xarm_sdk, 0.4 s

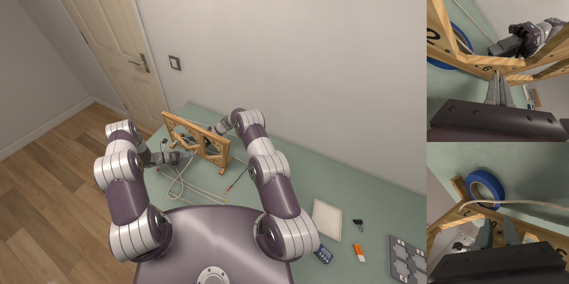R 531 72 79, -12 67 -73, -41 -71 -58, 26. L 466 122 88, 35 -90 -28, -50 -43 76, 4. Base. Head 0 54. Camera 17 1 820, 59 0 -81, 0 -100 0
right.set_servo_cartesian([530.9, 72.2, 78.5, -141.7, 21.0, -14.0])
right.set_gripper_position(232)
left.set_servo_cartesian([466.4, 122.2, 87.5, 110.2, -36.4, 8.8])
left.set_gripper_position(34)
base.move(0.0, 0.0, 0.0)
head.move(0.0, 54.0)

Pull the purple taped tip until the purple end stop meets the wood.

right.set_servo_cartesian([527.9, 75.2, 77.2, -141.7, 21.0, -13.9])
left.set_servo_cartesian([475.4, 117.0, 87.7, 110.2, -36.4, 8.9])
left.set_gripper_position(0)
base.move(0.0, -0.1, 0.0)
